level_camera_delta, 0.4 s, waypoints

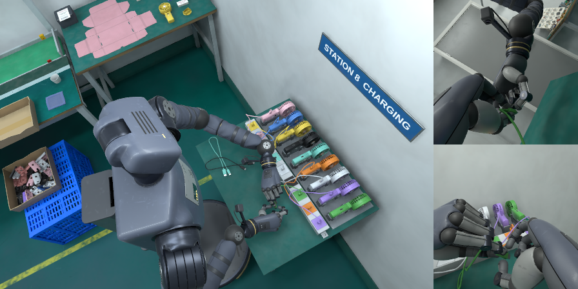R 84 1130 284, 33 64 70, 95 -24 -22, 11, tips 18 29 107, 18 65 108, 6 44 68, -10 42 59, -21 40 54. L 80 1112 294, 30 65 -70, 26 65 71, 0, tips 15 -40 124, 16 -57 125, 6 -45 63, -10 -42 56, -22 -42 51. Base. Camera 1224, -12 88 45, 99 14 0

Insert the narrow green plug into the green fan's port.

R499499490500500500501t499500499i500500500m500500505r500499505l500500503 L500500500t501489496i502511496m500500500r499498499l500500500
